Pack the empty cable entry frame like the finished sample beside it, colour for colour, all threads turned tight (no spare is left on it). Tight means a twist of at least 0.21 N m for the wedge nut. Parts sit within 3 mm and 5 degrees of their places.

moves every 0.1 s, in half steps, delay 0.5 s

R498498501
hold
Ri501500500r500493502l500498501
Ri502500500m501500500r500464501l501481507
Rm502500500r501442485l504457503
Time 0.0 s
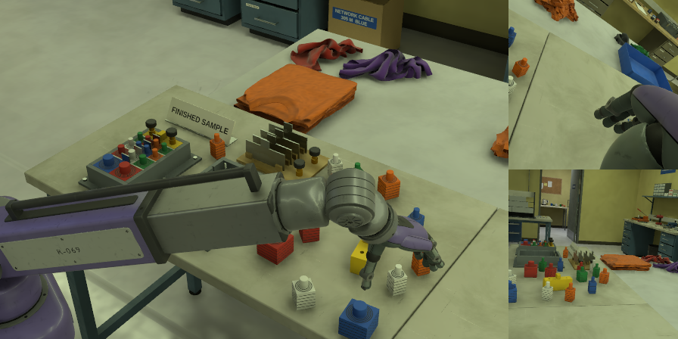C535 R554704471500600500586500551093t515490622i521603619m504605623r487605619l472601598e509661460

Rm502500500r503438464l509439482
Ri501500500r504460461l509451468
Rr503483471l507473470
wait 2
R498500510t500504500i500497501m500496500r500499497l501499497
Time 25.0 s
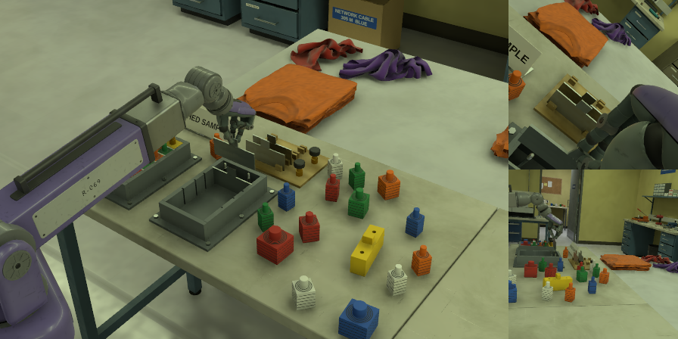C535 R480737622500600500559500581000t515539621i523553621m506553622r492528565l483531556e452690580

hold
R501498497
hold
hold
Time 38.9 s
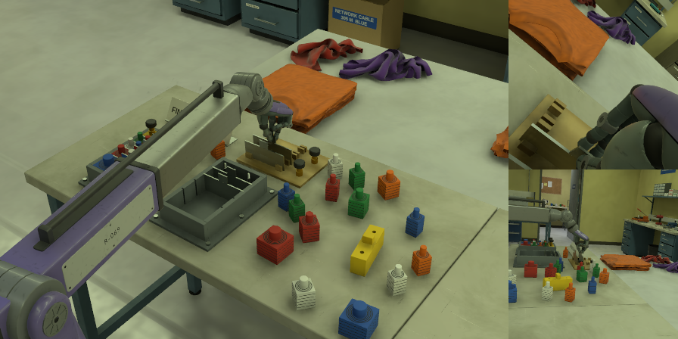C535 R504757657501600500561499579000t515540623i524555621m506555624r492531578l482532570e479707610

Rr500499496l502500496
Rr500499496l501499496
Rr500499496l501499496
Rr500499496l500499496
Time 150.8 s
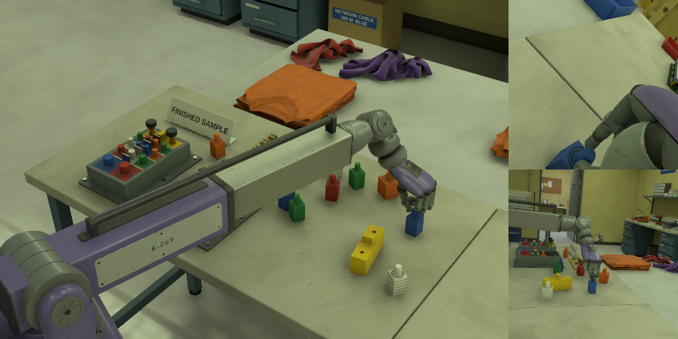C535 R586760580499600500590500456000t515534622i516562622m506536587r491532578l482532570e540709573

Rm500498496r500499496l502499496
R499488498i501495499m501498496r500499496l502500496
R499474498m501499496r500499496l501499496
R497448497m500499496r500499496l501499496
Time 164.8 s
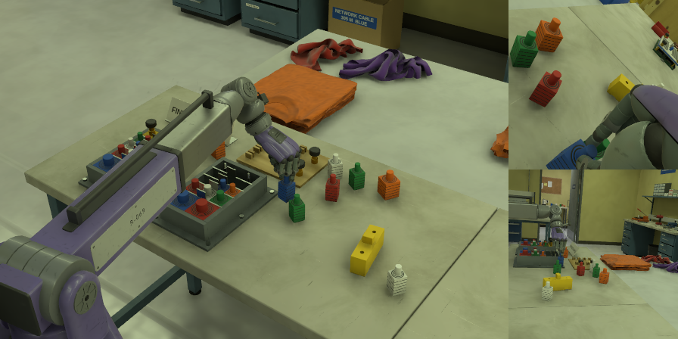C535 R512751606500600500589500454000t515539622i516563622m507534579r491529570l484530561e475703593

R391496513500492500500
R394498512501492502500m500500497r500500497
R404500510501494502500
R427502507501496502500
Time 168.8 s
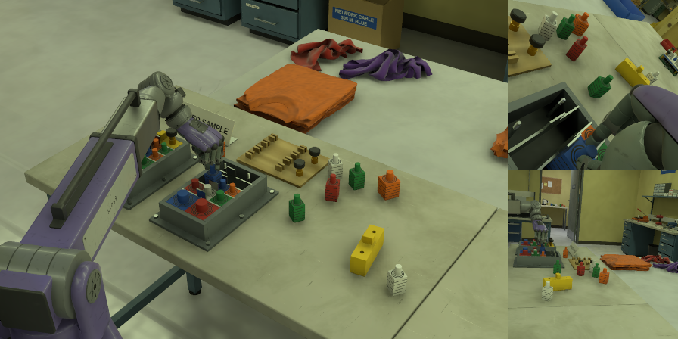C535 R467750613502600498595497469000t515539622i516563622m507532570r492528565l483531557e434701594

R499510498
R501510497
R501510497
R501510497
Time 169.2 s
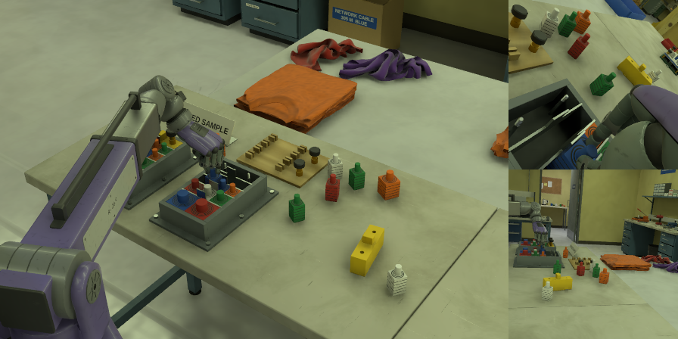C535 R468752613502600498595497469000t515539622i516563622m507532570r492528565l483531557e434703594

R501508497
R499508498
R499510498
R500508500
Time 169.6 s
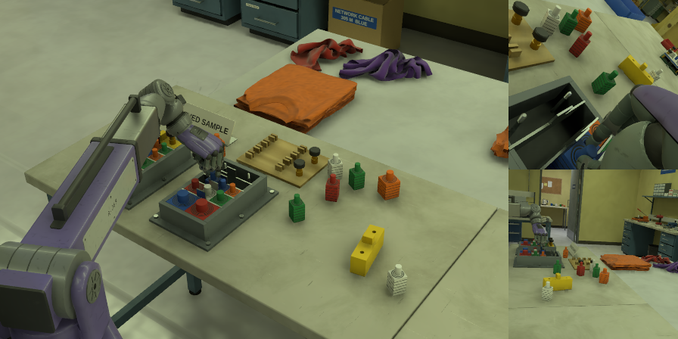C535 R467755613503600497595496469000t515539622i516563622m507532570r492528565l483531557e434705594

R502506499
R501504497
R499498498
hold
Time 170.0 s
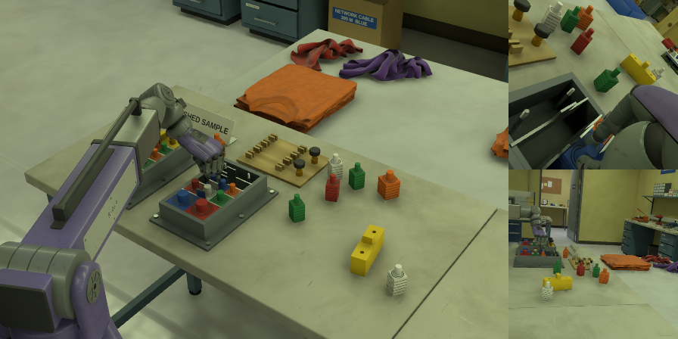C535 R467757613503600497595496469000t515539622i516563622m507532570r492528565l483531557e434707594

hold
R501498497
hold
hold
Rt501506499i501493499
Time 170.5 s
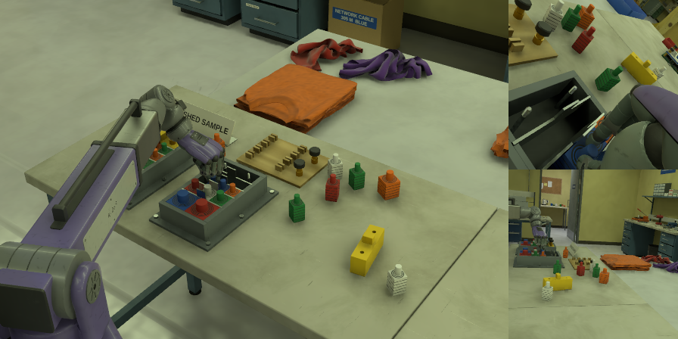C535 R467758613503600498595496469000t515539621i516564622m507532570r492528565l483531557e434708594

Rt500502500i500498500r500500499l501500500
Rt500500499i500501500r500500501l501500500
R501500497t500500499r499500500l500500501
Rt500499499i500501500r500500499l500500501
Rt500499500i500501500r500500499
Rt500498500i500503500
Rt500498500
Ri500501500
Rt500497500i500501500m500500504r500500503l500500503
Rt500494500m500501507r500501506l500500505
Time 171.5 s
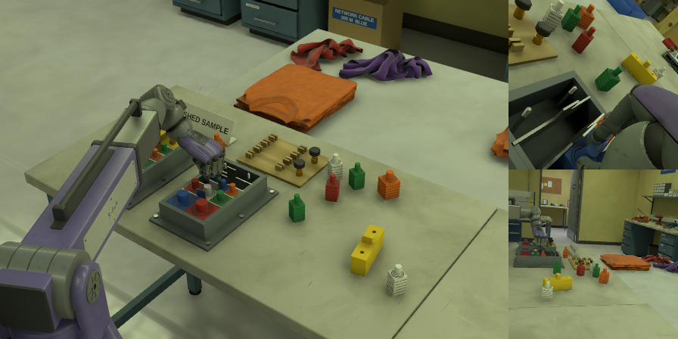C535 R467758613503600497595496469000t515537621i515565623m507532570r492528565l483531557e434708594

Rt500494500m500500509l500501510
Rm500503509l499501506
Ri499499500r500501503l500500503
Rm500503506r499501503l500501502
Ri500499500m500501503l500501503
Rm499501504r499501503
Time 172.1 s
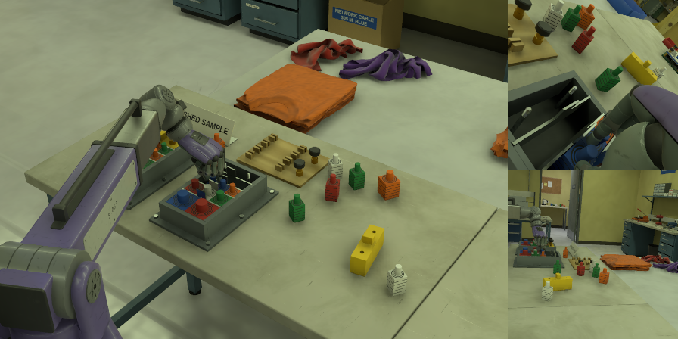C535 R467758613503600497595496469003t515532621i516568623m507533575r492529569l483531560e434708594

Rr500501503l500501502
R501490497l500501502
R501476497
R510456502500498500500r500500501l500500503
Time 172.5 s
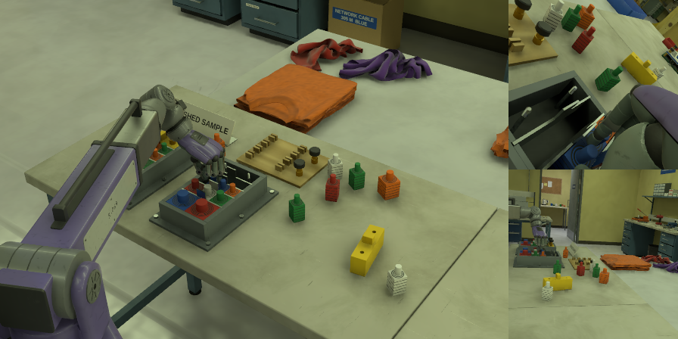C535 R467758613503600497595496469007t515529621i515567623m507535584r492530574l482531565e434708594

R527440508500496500500
R554446514500494500500
R581470522503492501500
R599490530503490501500
R606498531502490499500
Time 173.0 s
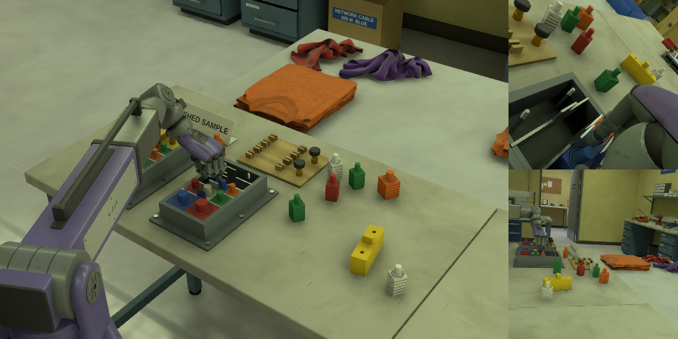C535 R468756613503600497595496469007t515529621i515567623m506536587r491531577l482533568e434706594

R606498531502490499500
R605498532503490501500
R605498532503490501500
R604498530502490499500
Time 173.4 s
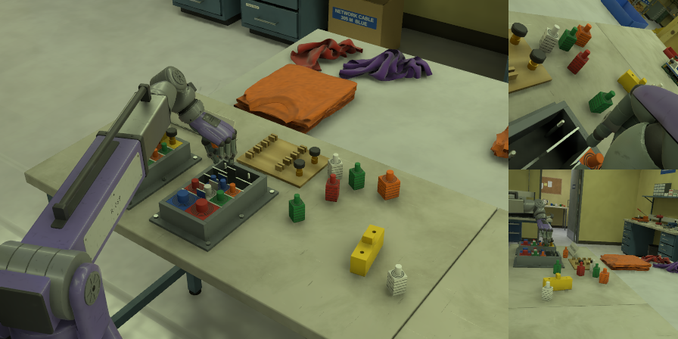C535 R477747616503600498596497473007t515529621i515567623m506536587r491531578l482532570e442699596

R604498530502490499500
R604498530502490499500
R604500530503492501500
R604500530503492501500
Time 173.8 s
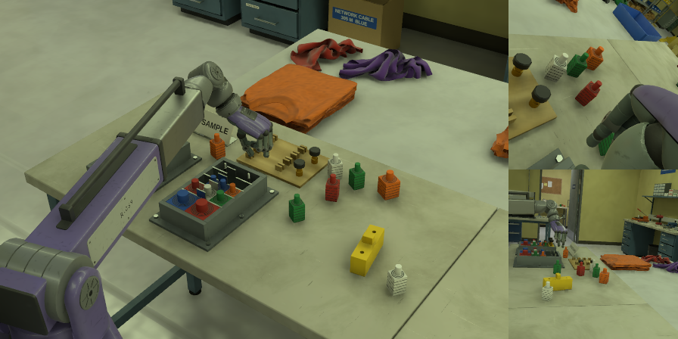C535 R499747622502600499598498480007t515529621i515567623m506536587r491531578l482532570e461698601

R599504530502492499500
R590516528502492499500
R562528519502494499500
R532534508
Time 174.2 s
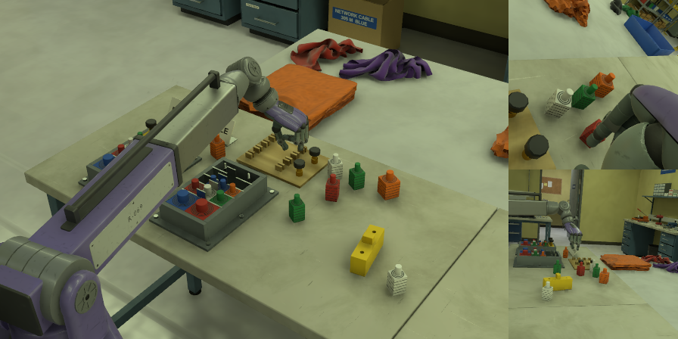C535 R520747629501600499599499487007t515529621i515567623m506536587r491531578l482532570e480698607

R509528501
hold
hold
hold
